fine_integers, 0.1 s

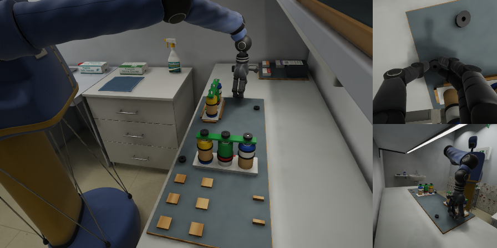R 970 103 56, 0 0 -100, -61 -79 0, 18, tips 0 -24 176, 15 17 178, -15 17 178. Camera 561 -896 600, 9 82 -56, 98 -16 -8
97007,10251,5556,29703,-10128,40,1822,0,-2367,17616,1517,1693,17788,-1517,1718,17786

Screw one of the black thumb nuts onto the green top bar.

95310,9257,10235,29668,-10115,-9,337,0,-926,17101,1517,683,17382,-1517,601,17396
